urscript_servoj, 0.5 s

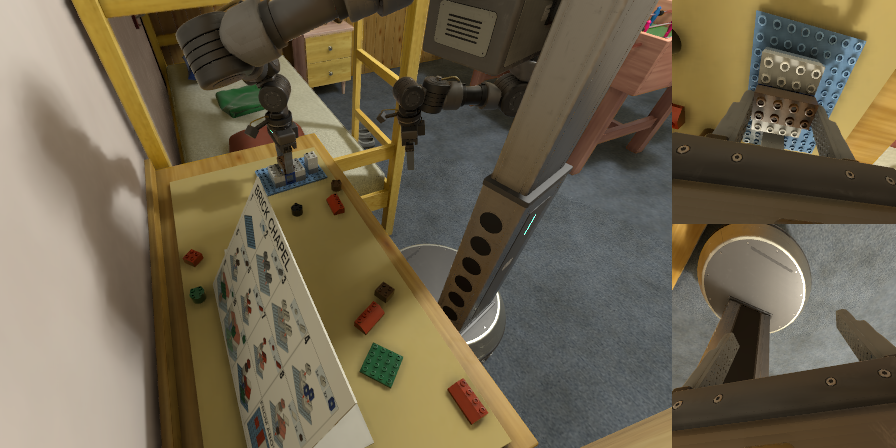R joints -2 -4 -53 97 -9 -110 20, 230 16 21, -11 -14 -98, 67 -74 3, 110. L joints 56 56 -89 103 -66 -24 28, 395 385 74, 0 0 -100, 97 -23 0, 62. Torso joints 858. Base. Camera -339 788 665, 54 -43 -72, -64 -77 -1
servoj([-0.0291, -0.0672, -0.9277, 1.6938, -0.1604, -1.9150, 0.3534]) # right
rq_move(0) # right
servoj([0.9726, 0.9830, -1.5529, 1.8060, -1.1571, -0.4220, 0.4965]) # left
rq_move(110) # left
set_torso([0.858])
set_base([0.000, 0.000, 0.0000])

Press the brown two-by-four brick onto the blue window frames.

servoj([-0.0256, -0.0727, -0.9248, 1.6867, -0.1601, -1.9171, 0.3505]) # right
servoj([0.9486, 0.9676, -1.5575, 1.7589, -1.1209, -0.4231, 0.4567]) # left
rq_move(133) # left
set_base([0.000, 0.000, 0.0001])
